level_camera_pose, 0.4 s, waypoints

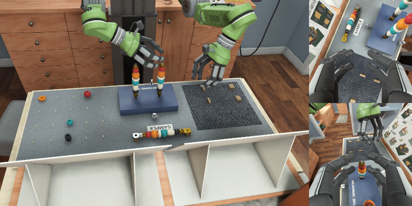R 44 525 756, 87 49 1, 1 -1 -100, 28, tips 18 -21 146, 18 22 147, -18 22 146, -18 -22 147. L 210 578 700, -37 90 -21, -49 0 87, 31, tips 18 23 147, 18 -23 147, -18 -24 146, -18 24 147. Base. Camera 757, 4 71 70, 100 -6 0
R511631439587549501501499400028t500500500i500500500m500500500r500500500 L552645425463590479451500587031t500500500i500500500m500500500r500500500 B500500500

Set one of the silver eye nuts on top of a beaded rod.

R505640452561573530545499411028t500500501 L552645425462590479451500587031t500500499 B501499500
